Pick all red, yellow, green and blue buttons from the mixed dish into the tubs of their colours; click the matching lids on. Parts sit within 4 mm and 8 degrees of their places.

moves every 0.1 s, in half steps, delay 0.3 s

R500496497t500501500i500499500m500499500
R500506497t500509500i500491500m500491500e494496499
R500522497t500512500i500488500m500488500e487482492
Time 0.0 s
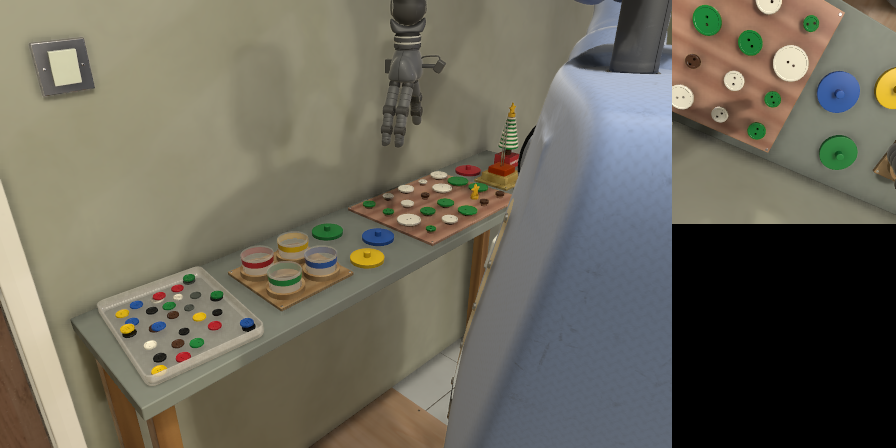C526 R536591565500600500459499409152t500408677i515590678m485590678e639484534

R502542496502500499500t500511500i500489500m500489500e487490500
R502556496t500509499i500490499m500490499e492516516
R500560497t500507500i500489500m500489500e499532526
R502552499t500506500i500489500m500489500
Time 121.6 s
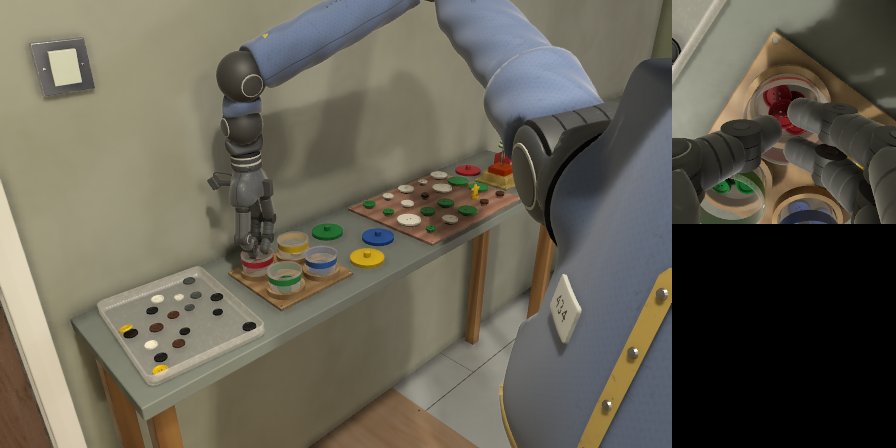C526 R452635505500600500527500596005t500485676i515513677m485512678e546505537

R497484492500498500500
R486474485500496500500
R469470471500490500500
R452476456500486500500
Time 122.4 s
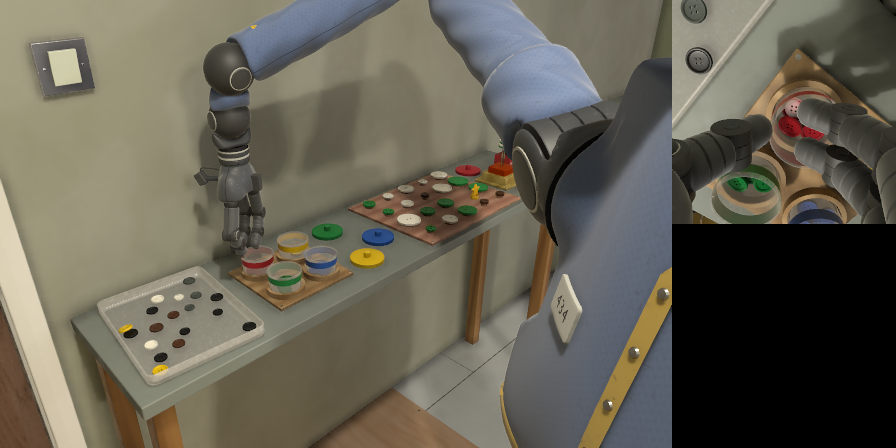C526 R446631500500600500521500598016t500480676i515519678m485519678e539499533

R424500432500480503500
R423502430500480503500
R424504432500480503500
R424506432498480501500e416502448
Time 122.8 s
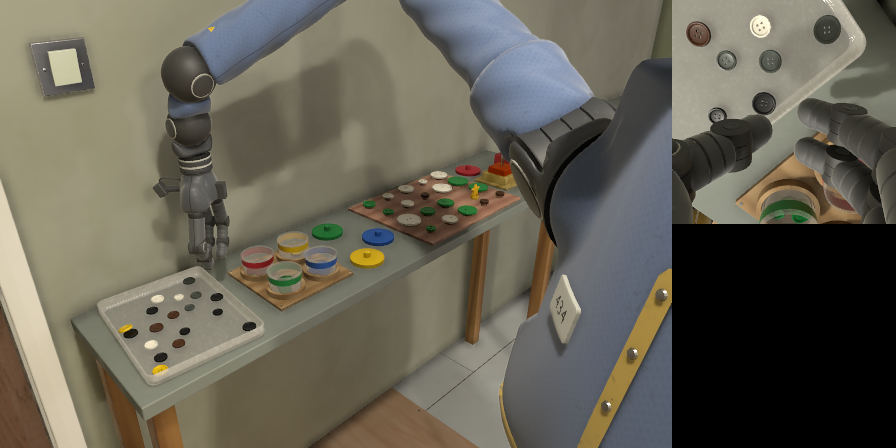C526 R428630484501600501505499600016t500480676i515519678m485519678e515490519

R426510433498482501500
R427518435500482503500
R435524443500480503500
R451530454500480503500
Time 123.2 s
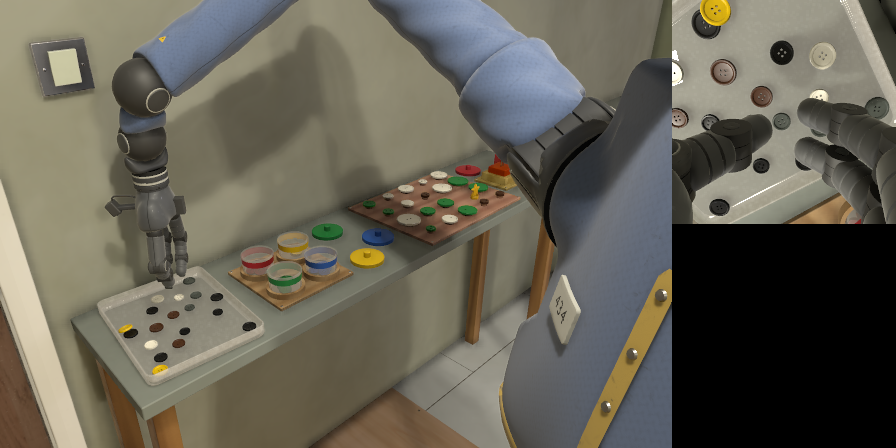C526 R414632471501600501492499600016t500480676i515519678m485519678e501488509

R471530471498486501500
R488526487
R496512495
R502502499500500503500
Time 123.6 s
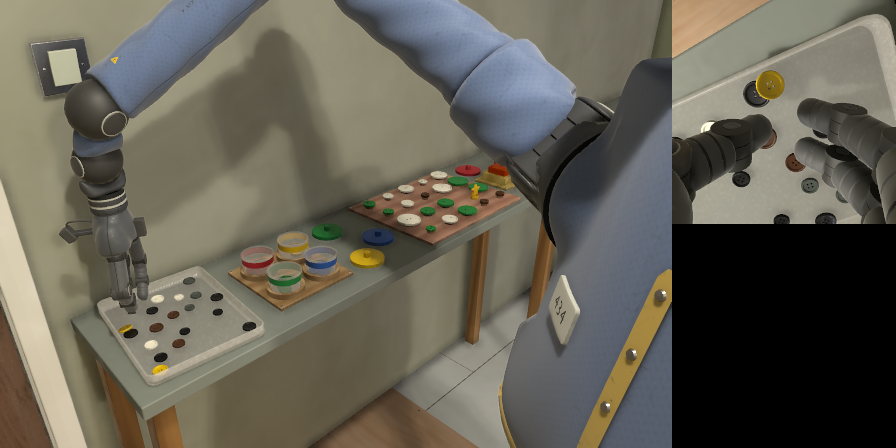C526 R400638459501600501477499597016t500480676i515519678m485519678e484490495

hold
hold
R496496495
R493496490
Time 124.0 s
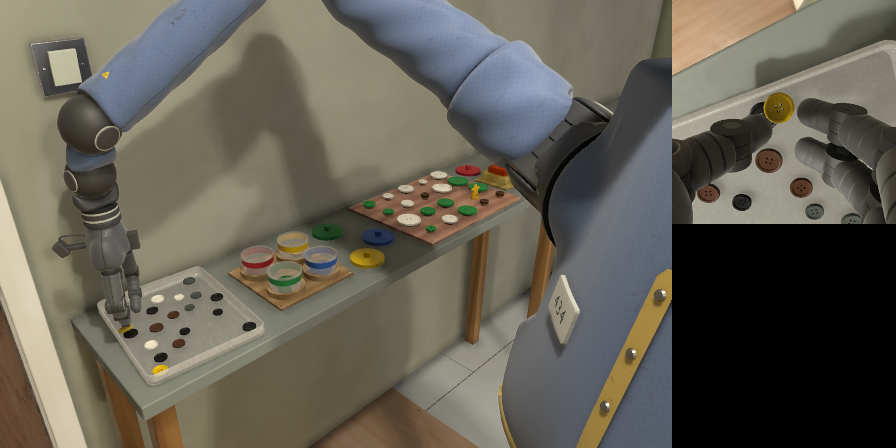C526 R399641458500600500476500597016t500480676i515519678m485519678e483492495

hold
hold
R502496499
hold
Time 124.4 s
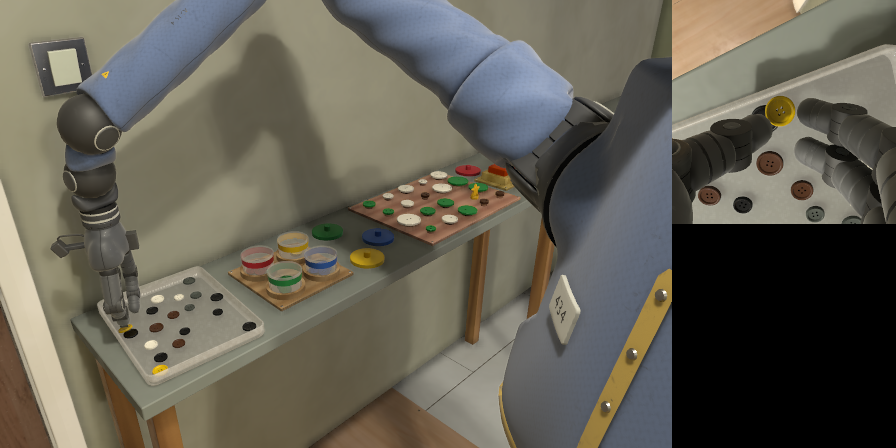C526 R397641457500600500476500597016t500480676i515519678m485519678e482492494

R502498499
R502506499
R500514500t500504500i500495500m500496500
R500516500t500505500i500494500m500495500
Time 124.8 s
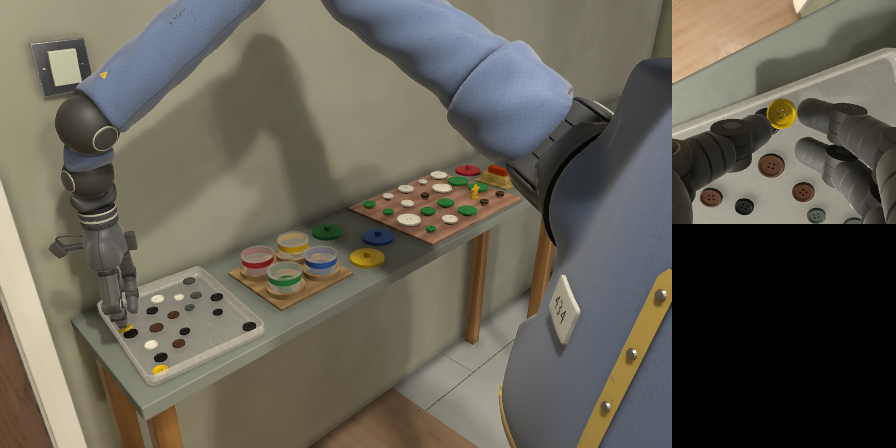C526 R397641457500600500476500597016t500480676i515519678m485519678e482492494

R500512500e492520506
Rt500505500i500494500m500495500
Rt500505500i500494500m500495500
R503496498i500494500m500495500
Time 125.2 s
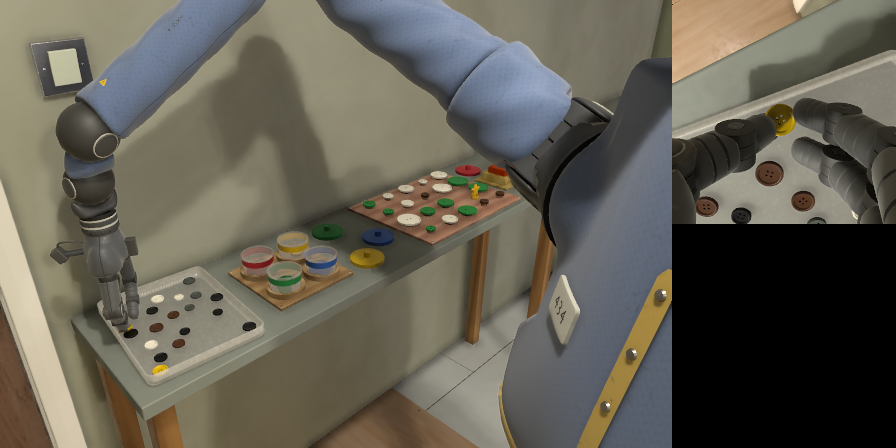C526 R397645457500600500476500597009t500484676i515514678m485515678e481493494

Rt500505500m500495500
Rt500501500i500498499m500499500
R502494499t500504498i500495498m500497498
R502484499t500503499m500497499
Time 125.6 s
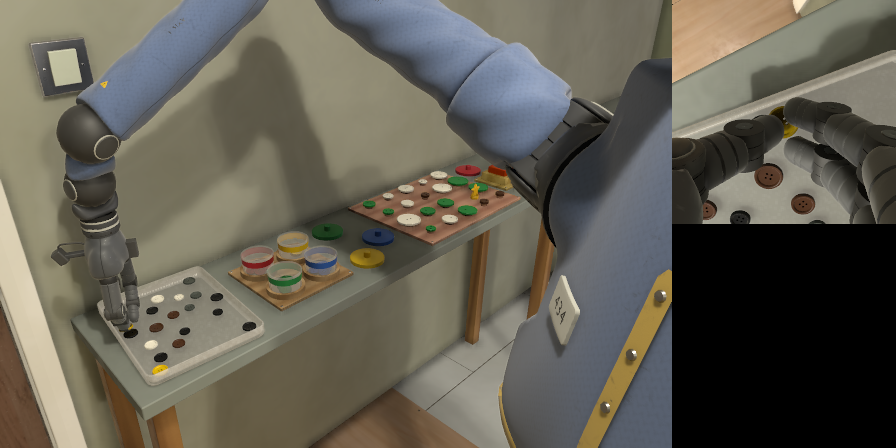C526 R397645457500600500476500597000t500489676i515509679m485510678e480494495

R502472499t500503499
R507456502t500503499m500498500
R512450506t500504499i500497499m500498499
R512464506t500504498i500496498m500497498
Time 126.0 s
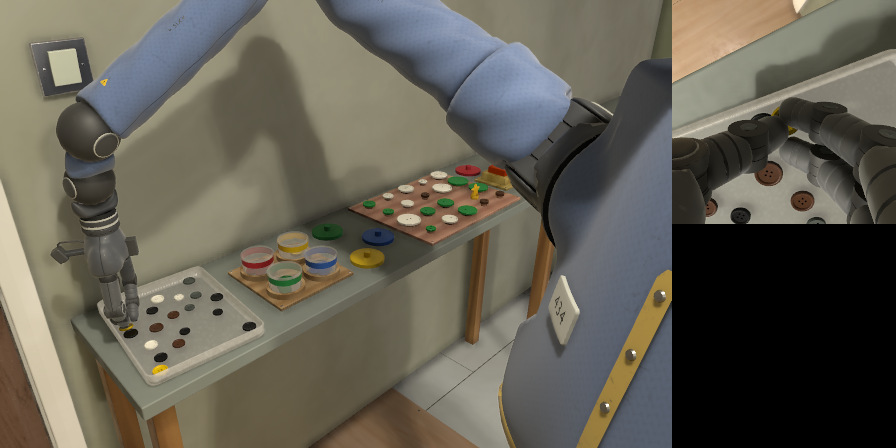C526 R397643457500600500476500597000t500492676i515505678m485507677e481493495

R506484501t500505498
Rt500505498i500495498m500496499
Rt500501500i500499500m500500501
R503498498t500500501
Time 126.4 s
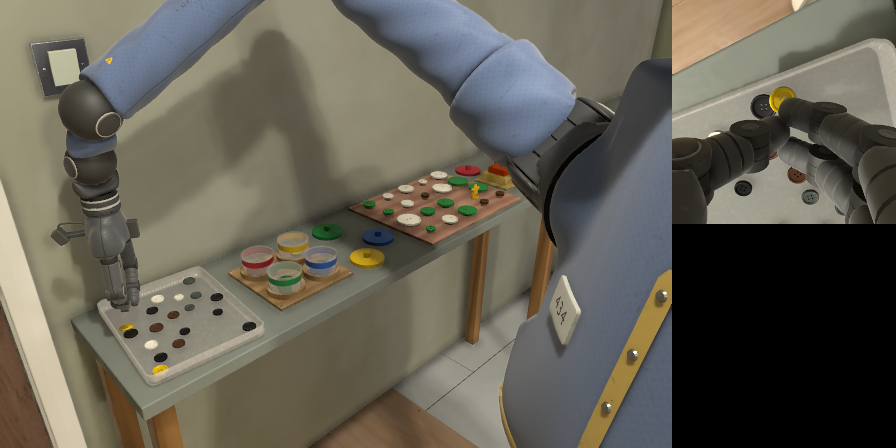C526 R399636458500600500476500597000t500493675i515505677m485506677e485489496

R503506498500496500500t500497500i500502500m500503500
R504518495500490500500t500492500i500508500m500508500
R502528496500488500500t500489500i500512500m500511500
R502530496500488500500t500490501m500510501
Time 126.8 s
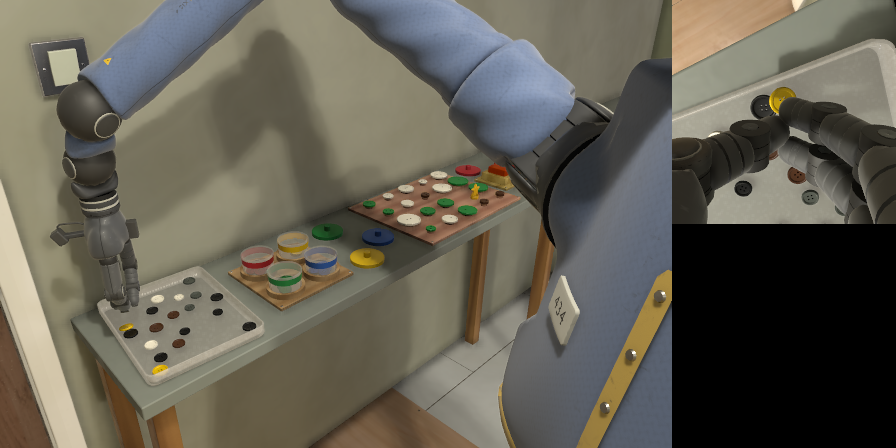C526 R399636458500600500476500597000t500492676i515506678m485507678e485489496

R502528499e484524505
R503522498i500503500e488524507
R503512500
R502504499
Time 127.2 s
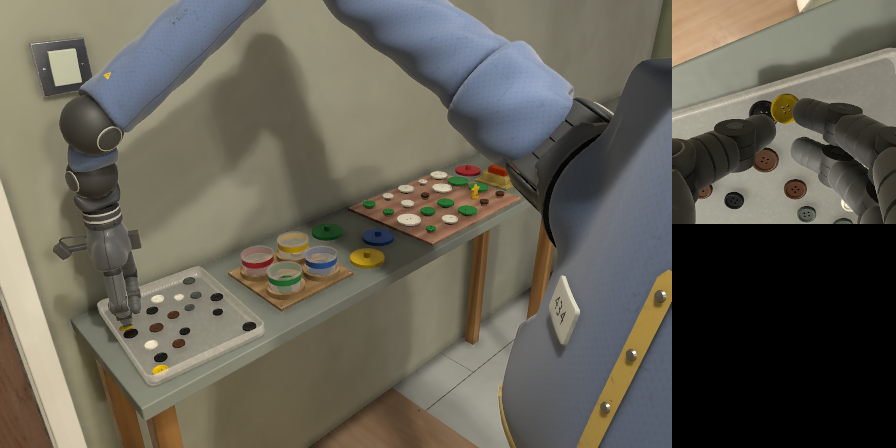C526 R399643458500600500468500595012t500482677i515516678m485517678e483491495

R496498505
R493498510
R489498516
R489496516
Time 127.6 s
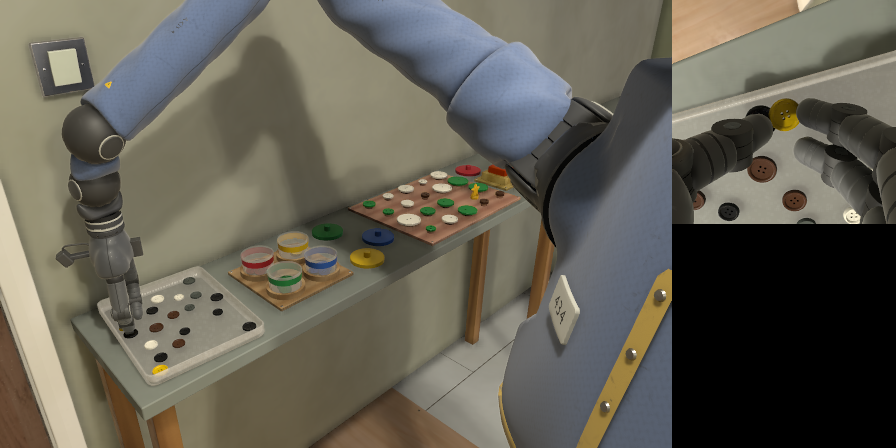C526 R398646458500600500468500595015t500480677i515518678m485518678e481494495

R493492508
R500486500
R500478490
R500472483
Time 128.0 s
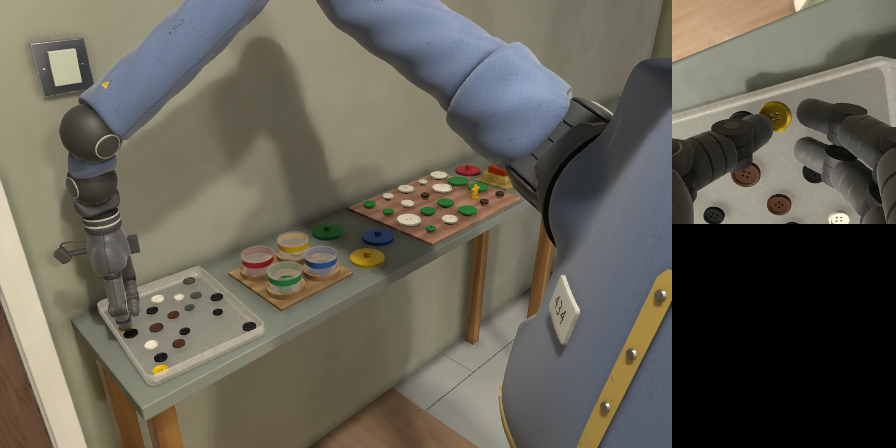C526 R396645461500600500468500595015t500480677i515518678m485518678e481494495

R498478484
hold
hold
hold
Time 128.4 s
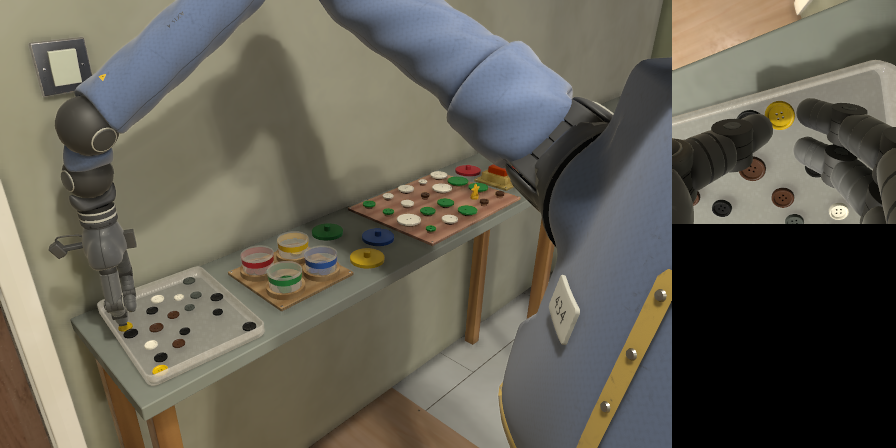C526 R396642459500600500468500595015t500480677i515518678m485518678e481492494

R514504515500484500500
R524510529500470500500
R520516527500470500500
R508516511501480502500
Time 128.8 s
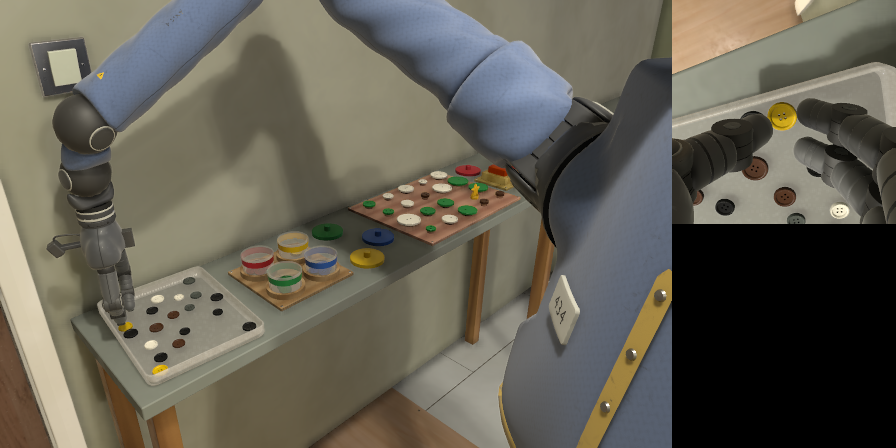C526 R396642460500600500464500593015t500480677i515518678m485518678e482492494

R502514499501490502500
R500508497500498500500e491518504
R498502494500508500500
R494498492500518500500
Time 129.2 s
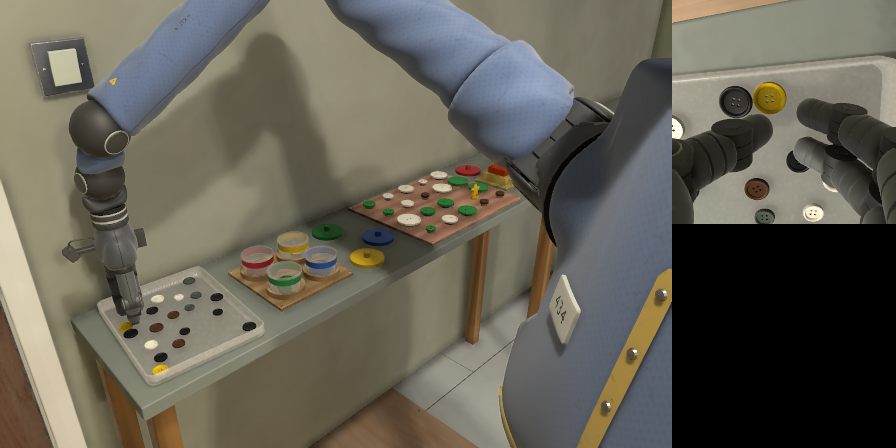C526 R398646464500600500450500586015t500480677i515518678m485518678e482492495

R492496489500524500500
R492496489500526500500
R493496490501518502500
R495498496501510502500
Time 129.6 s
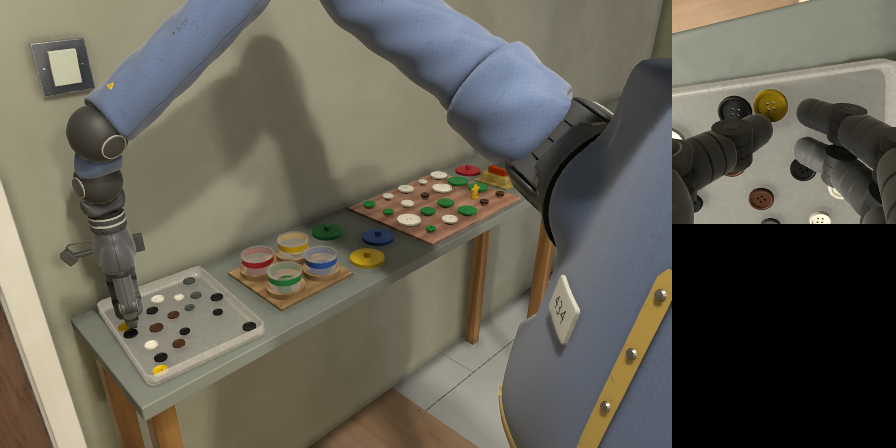C526 R397646463500600500457500590015t500480677i515518678m485518678e482493496

R496498501500506500500
R494498502500506500500
hold
hold
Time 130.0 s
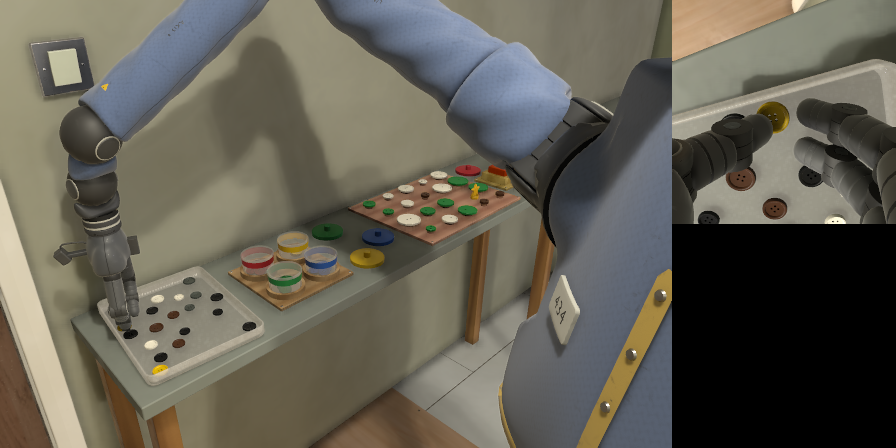C526 R395647462500600500468500595015t500480677i515518678m485518678e480494495

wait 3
R502496496
R502496493t500504500i500496500m500495500
Rt500505500
R502498496t500505500i500496500m500494500
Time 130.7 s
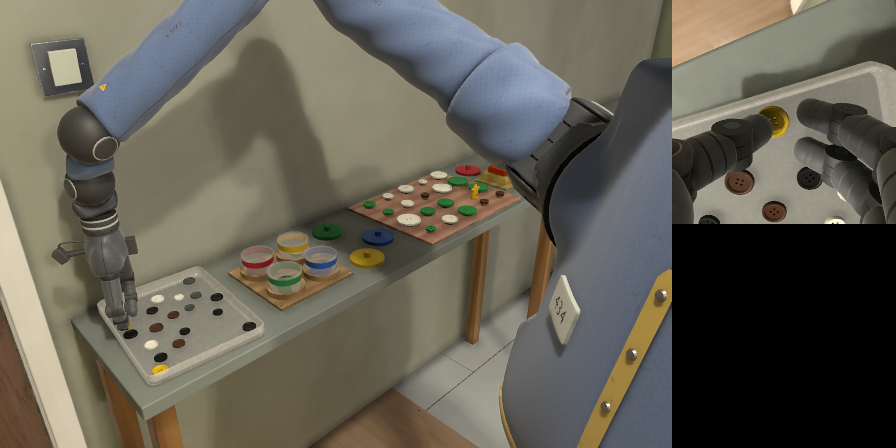C526 R395646462500600500470500595015t500480677i515518678m485518678e480495495

Rt500505500i500495500m500494500
Rt500505500m500494500
Rt500505500i500495500m500494500
Rt500505500i500495500
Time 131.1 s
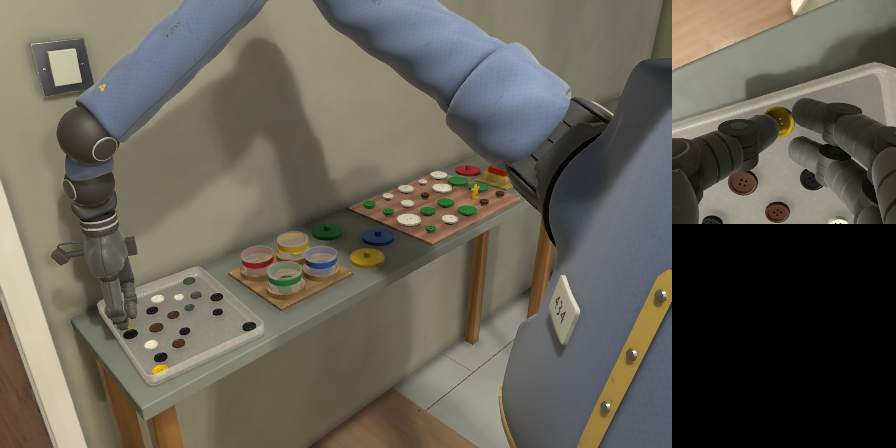C526 R395647461500600500470500595005t500486677i515514678m485513678e480495495

Rt500501499i500499499m500498499
Rt500504498i500497498m500496498
Rt500507496i500495497m500494497
Rt500508496i500494497m500493497
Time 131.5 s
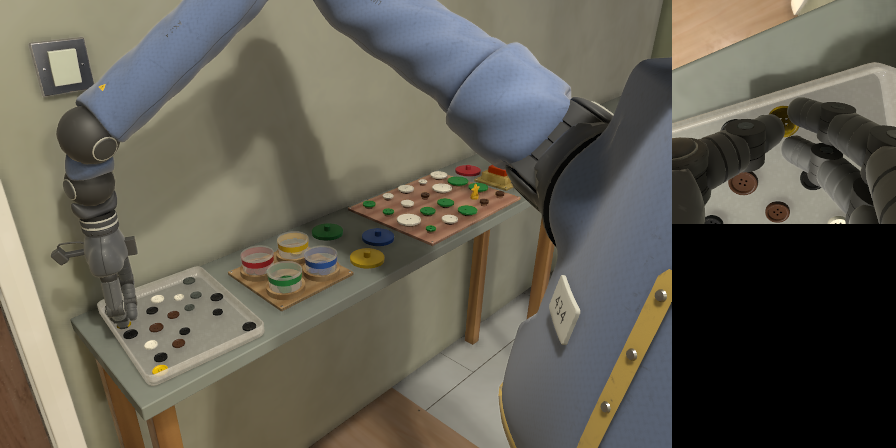C526 R395646461500600500470500595000t500489677i515512679m485509679e480495495

R502496499
R502494499
R500484497
R503470498
